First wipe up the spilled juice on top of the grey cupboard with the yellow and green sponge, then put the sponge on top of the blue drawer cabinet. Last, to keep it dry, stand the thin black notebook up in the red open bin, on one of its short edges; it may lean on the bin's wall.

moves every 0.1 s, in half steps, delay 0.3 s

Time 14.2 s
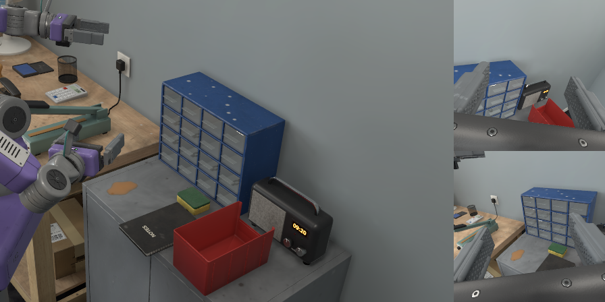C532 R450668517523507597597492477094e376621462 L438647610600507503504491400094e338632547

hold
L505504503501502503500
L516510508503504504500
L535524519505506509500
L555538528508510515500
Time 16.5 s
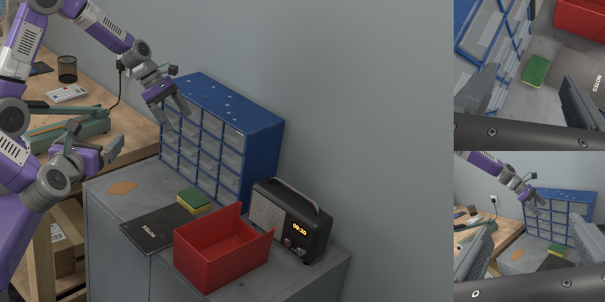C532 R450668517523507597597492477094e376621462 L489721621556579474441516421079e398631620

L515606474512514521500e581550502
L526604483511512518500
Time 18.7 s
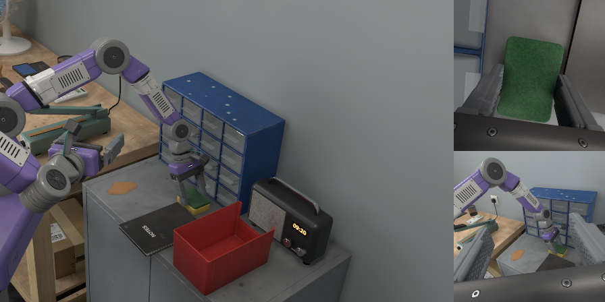C532 R450668517523507597597492477094e376621462 L505777613530593480424510436062e439666619

hold
L500502500500500500490
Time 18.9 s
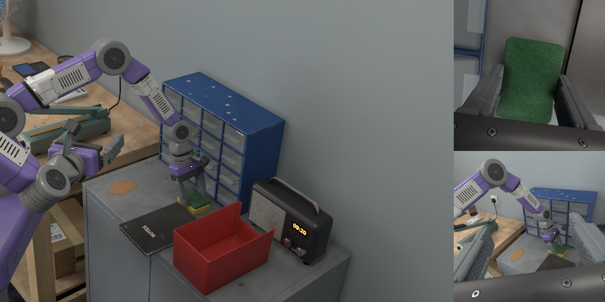C532 R450668517523507597597492477094e376621462 L505778612530593480424511436062e439667619

L500502500500500500490
L500504500500500500490
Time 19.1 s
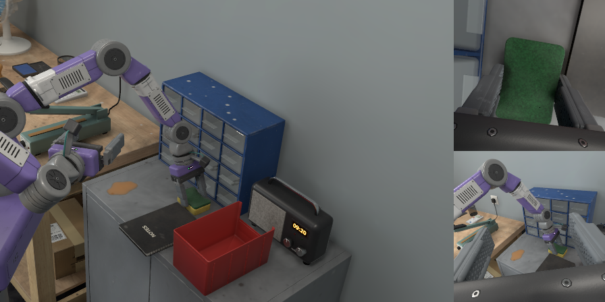C532 R450668517523507597597492477094e376621462 L505778612530593480424511436062e439667619

hold
L500504500500500500490
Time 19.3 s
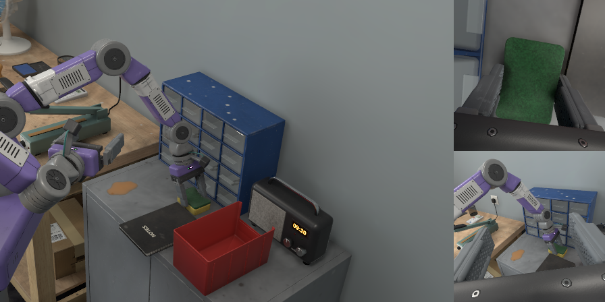C532 R450668517523507597597492477094e376621462 L505778612530593480424511436062e439667619

L500502500500500500490
L500504500500500500496
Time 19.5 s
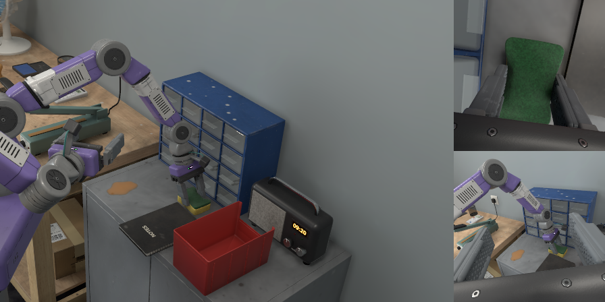C532 R450668517523507597597492477094e376621462 L505778612530593480424511436054e439667619

hold
hold
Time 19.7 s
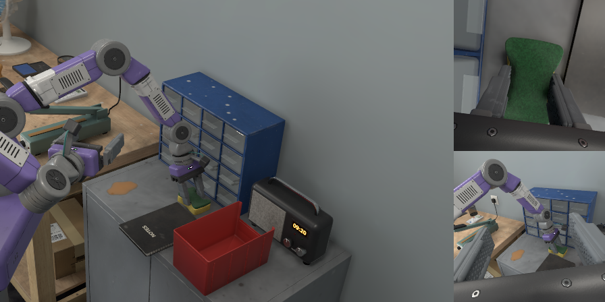C532 R450668517523507597597492477094e376621462 L505778612530593480424511436045e439667619

hold
L497490501
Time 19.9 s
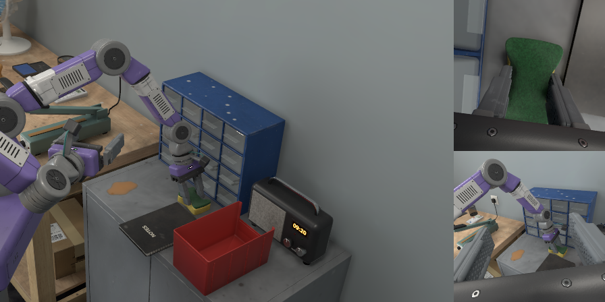C532 R450668517523507597597492477094e376621462 L505778612530593480424511436043e439667619

L491476500499502502500
L472458503499506502500
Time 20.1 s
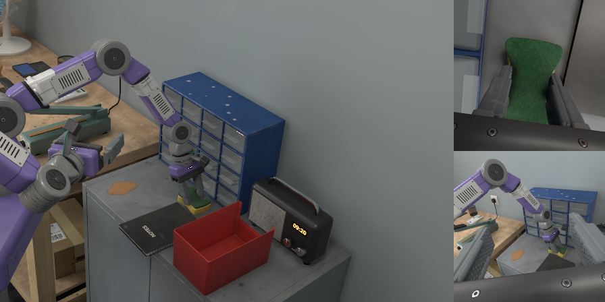C532 R450668517523507597597492477094e376621462 L505778612530593480424511436043e439667619

L449448505500508500500
L419460508500512500500
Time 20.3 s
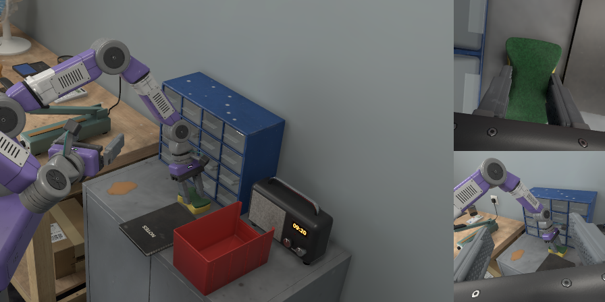C532 R450668517523507597597492477094e376621462 L504776613530593480424510436043e438665619

L398482510500514500500
L388498512500516500500
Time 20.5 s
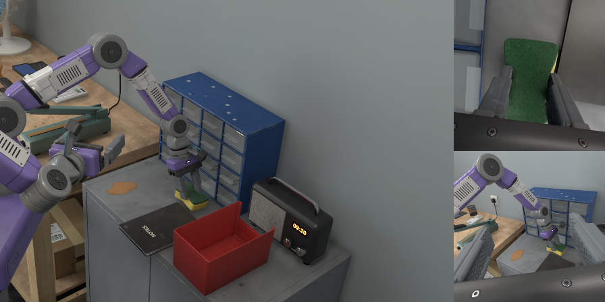C532 R450668517523507597597493477094e376621462 L499770613529593479422510439043e434659620

L387502511500516500500
L386502513499516502500
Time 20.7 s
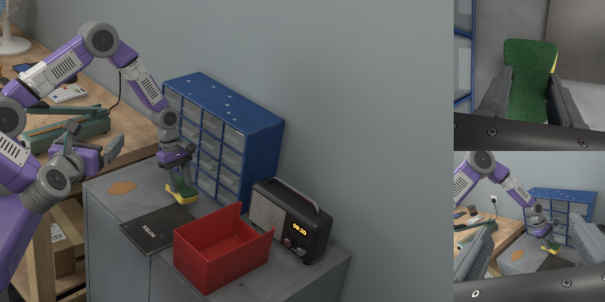C532 R450668517523507597597492477094e376621462 L489768614528593478419511443043e427654624

L386502513499516502500
L386504513500516500500e425486538
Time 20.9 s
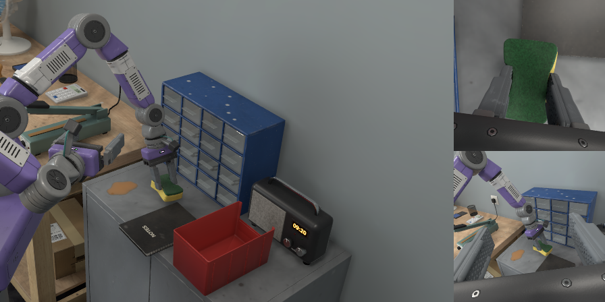C532 R450668518523507597597492477094e376621462 L477768616527593476416511448043e420651628

L386506513500514500500e424490535
L390508513499514502500e429494529
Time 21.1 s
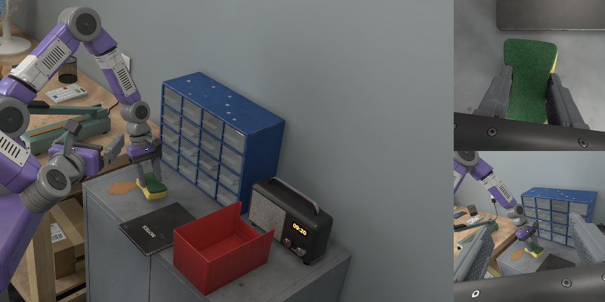C532 R450668517523507597597492477094e376621462 L464768617525593475413511453043e413648632

L400514511499514502500
L424530506500510500500
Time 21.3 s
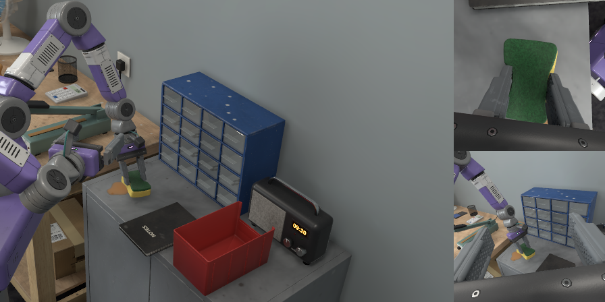C532 R450668517523507597597492477094e376621462 L452769619524593474410511457043e404647636

L452544504500506500500
L475544502499504502500
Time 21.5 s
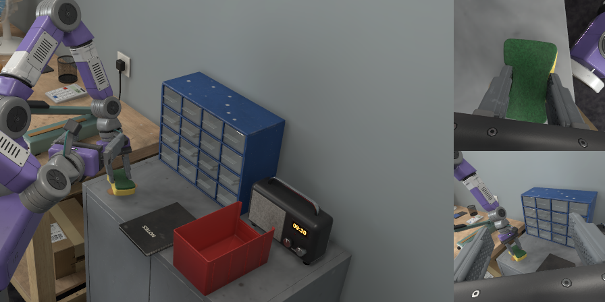C532 R450668517523507597597492477094e376621462 L441770620522594472408511462043e398647638

L488532503
L495518502
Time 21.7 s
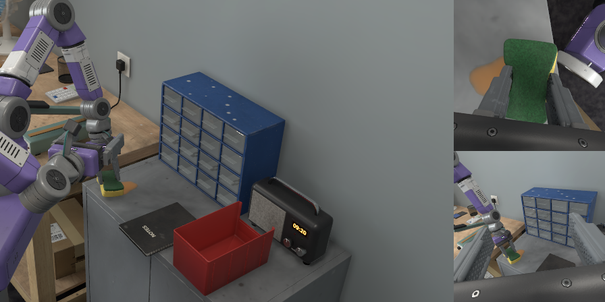C532 R450668517523507597597492477094e376621462 L436775620522593472407511465043e395650642

hold
hold
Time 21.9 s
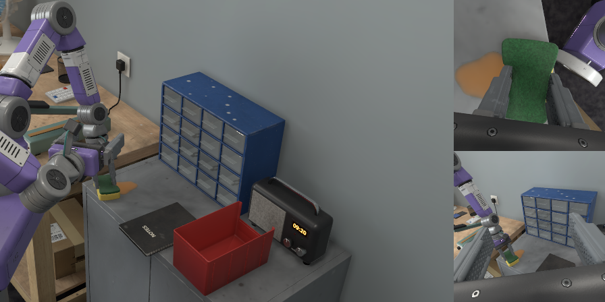C532 R450668518523507597597492477094e376621462 L434778621521593471407511465043e396653644

hold
L509506504
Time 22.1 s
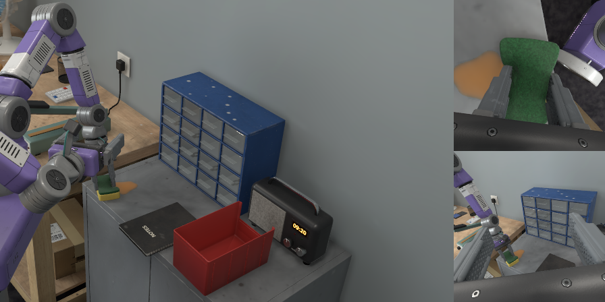C532 R450668517523507597597492477094e376621462 L434779621522593472407511465043e396654644

L521504512
L532504517
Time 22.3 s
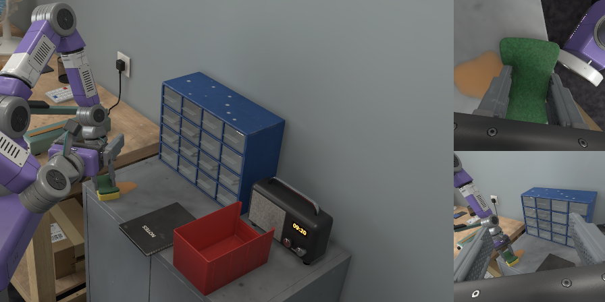C532 R450668517523507597597492477094e376621462 L434779621522593471407511465043e396654644

L540506523500500500500
L544506525
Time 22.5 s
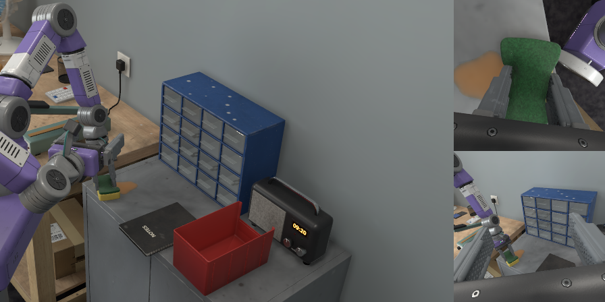C532 R450668517523507597597492477094e376621462 L436779621521593471407510465043e397654644

L545504526
L546504524
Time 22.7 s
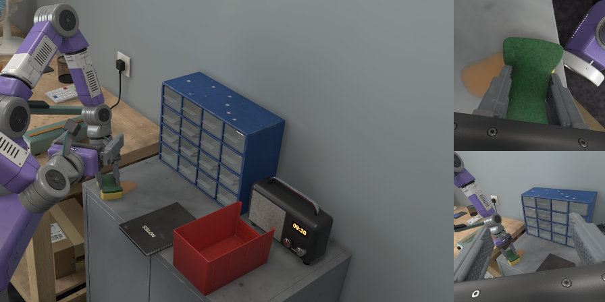C532 R450668517523507597597492477094e376621462 L439779623521593471407510466043e399655644

L546504524
L544504523
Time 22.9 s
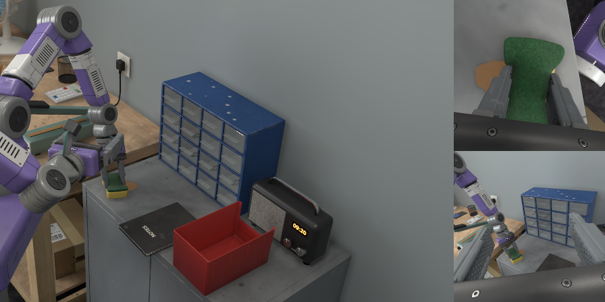C532 R450668517523507597597492477094e376621462 L443779626521593471407510466043e401656644

L544504523
L544504523
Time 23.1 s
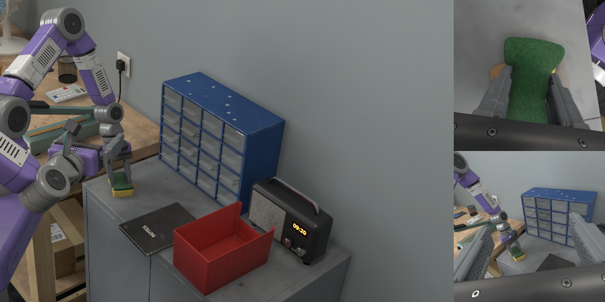C532 R450668517523507597597492477094e376621462 L448779628521593471407510466043e403657643

L544504523
L539504520
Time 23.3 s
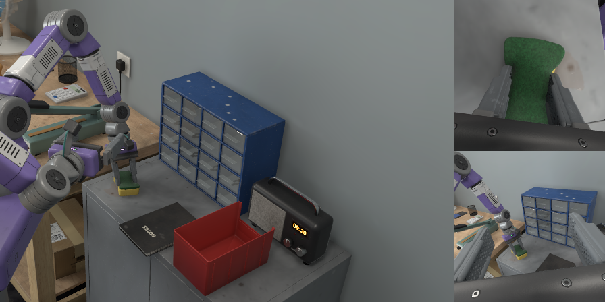C532 R450668517523507597597492477094e376621462 L452779630521593471407510466043e405658643

L534504518
L521504512
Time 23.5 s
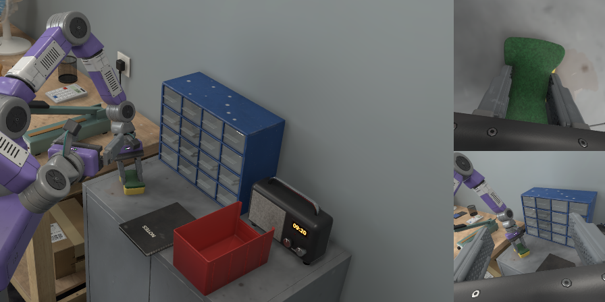C532 R450668517523507597597492477094e376621462 L456779632521593471407510466043e407659643

hold
hold
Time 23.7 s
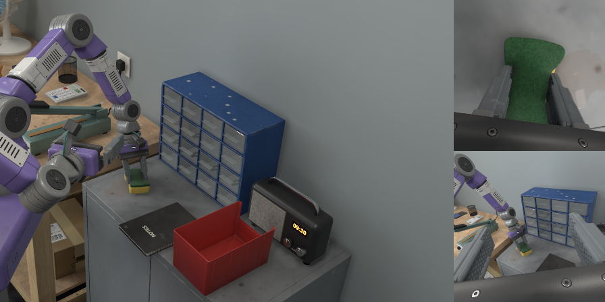C532 R450668517523507597597492477094e376621462 L459779634521593471407510466043e408660643

hold
R501512503500498496500 L505492503
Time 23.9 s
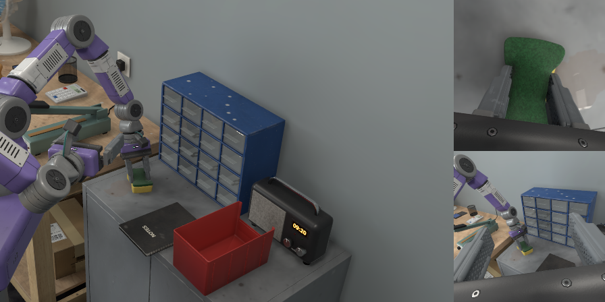C532 R450668517523507597597492477094e376621462 L460779634521593471407510466043e409661643

R502526505498496490496 L508476502
R503550508498494481500 L520452500500490500500
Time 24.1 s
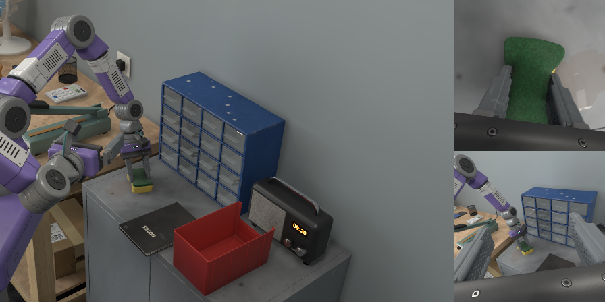C532 R450668517523507597597492477094e376621462 L460779634521593471407510466043e409661643

R503570508497492472492 L530430501500482500500
R502584510497492468500 L539412503502474501500
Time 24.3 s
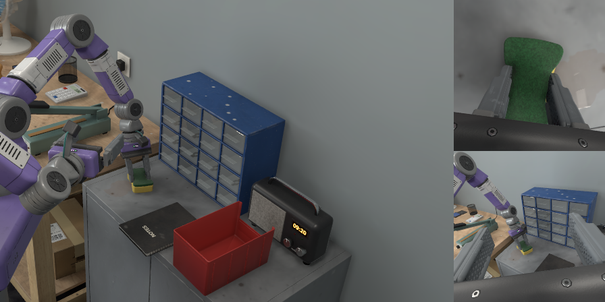C532 R450671518522507597597489479094e378621462 L460777635521593471407510466043e408659642

R504588511496492465497 L543404502500470500500
R505592513496490465500 L539398503500470500500
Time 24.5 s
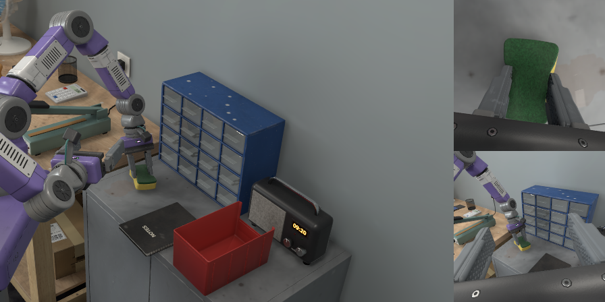C532 R450678519520505598596479482086e385623460 L464770635523593472409510460043e408654639

R505592513496490465496 L527396504500470500500e474440457
R507592512496494465500 L520392500500472500500e465444457
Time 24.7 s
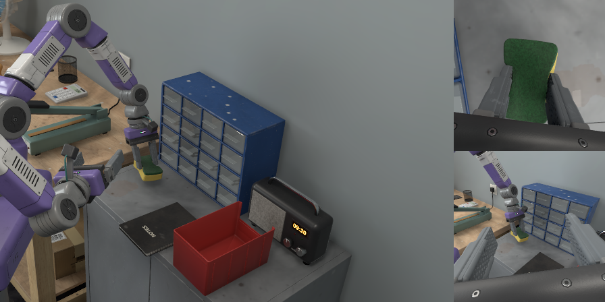C532 R451687520518504598593467485083e394626457 L468759635526593475414510450043e407647634

R509592513495496463496 L513392501500476500500e466448455
R512592517495496463500 L513392501500478500500
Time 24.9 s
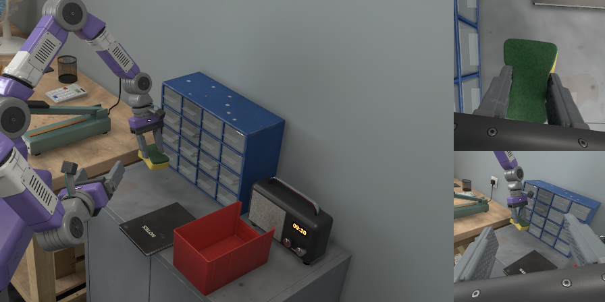C532 R452697522514503599589455489079e405632455 L471748635528594479420510441043e405640629

R516594518497496463495 L513394501500476500500
R519594520497500463500 L512394503500476500500
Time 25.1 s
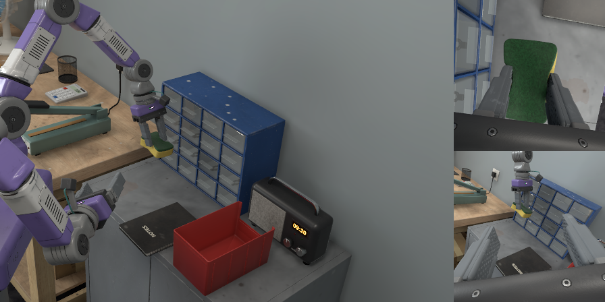C532 R452707523513502599582444491075e414639453 L473736635530594481426511433043e401635624

R521594521495502463496 L514394504500476500500
R519594525495504463500 L521396512500474500500
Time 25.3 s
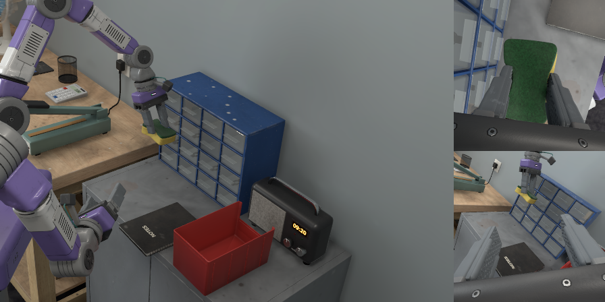C532 R454717525512502599574433492070e422647451 L474725636532594484432511427043e397630620

R522594528495506464495 L532402522500472500500
R521592534495506464500 L548420538498470499500
